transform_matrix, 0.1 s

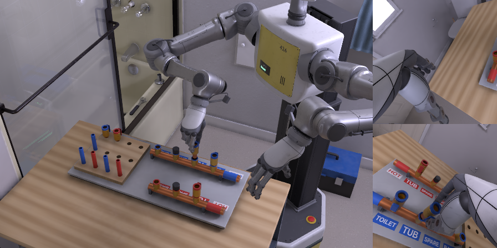R 528 76 136, 0 1 -100, 85 52 0, 18, tips 15 26 134, 17 72 135, 7 49 68, -11 47 60. L 525 457 304, 0 0 -100, -100 0 0, 104, tips 9 10 133, 25 -112 135, 6 -113 135, -11 -113 131. Base. Camera 1162 1071 1230, -39 -66 -64, -86 52 0
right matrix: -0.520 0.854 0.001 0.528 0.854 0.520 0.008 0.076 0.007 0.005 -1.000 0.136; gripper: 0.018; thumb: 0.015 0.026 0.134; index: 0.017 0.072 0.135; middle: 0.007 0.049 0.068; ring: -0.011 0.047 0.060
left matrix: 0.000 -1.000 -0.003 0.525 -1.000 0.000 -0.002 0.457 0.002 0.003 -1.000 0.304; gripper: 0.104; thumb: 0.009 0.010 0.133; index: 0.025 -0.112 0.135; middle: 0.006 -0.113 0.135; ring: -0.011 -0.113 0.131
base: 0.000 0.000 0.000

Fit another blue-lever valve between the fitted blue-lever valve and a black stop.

right matrix: -0.522 0.853 0.004 0.527 0.853 0.522 0.013 0.076 0.008 0.010 -1.000 0.130; gripper: 0.003; thumb: 0.019 0.067 0.117; index: 0.024 0.031 0.115; middle: 0.007 0.048 0.068; ring: -0.011 0.046 0.060
left matrix: 0.000 -1.000 -0.002 0.525 -1.000 0.000 -0.002 0.457 0.002 0.002 -1.000 0.304
